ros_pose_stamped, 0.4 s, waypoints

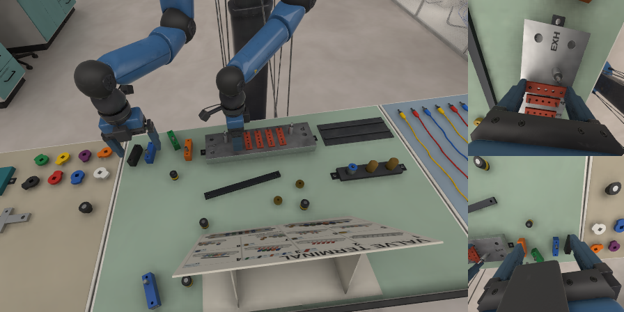R 450 -453 162, 0 0 -100, 0 -100 0, 94. L 393 -171 58, 0 0 -100, -100 9 0, 75. Base. Camera 913 -233 659, -60 5 -80, 19 98 -7
right_pose: {position: {x: 0.4503, y: -0.4525, z: 0.1616}, orientation: {x: -1.000, y: 0.000, z: 0.000, w: 0.000}}
right_gripper: {position: 0.0940}
left_pose: {position: {x: 0.3926, y: -0.1709, z: 0.0583}, orientation: {x: -0.676, y: 0.737, z: 0.000, w: 0.001}}
left_gripper: {position: 0.0753}
base: {forward: 0.0000, left: 0.0000, turn_left: 0.000}

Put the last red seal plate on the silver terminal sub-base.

right_pose: {position: {x: 0.4503, y: -0.4524, z: 0.1616}, orientation: {x: -1.000, y: 0.000, z: 0.000, w: 0.000}}
left_pose: {position: {x: 0.3928, y: -0.1710, z: 0.0481}, orientation: {x: -0.676, y: 0.737, z: -0.001, w: 0.001}}
left_gripper: {position: 0.0643}
base: {forward: 0.0000, left: -0.0001, turn_left: 0.000}
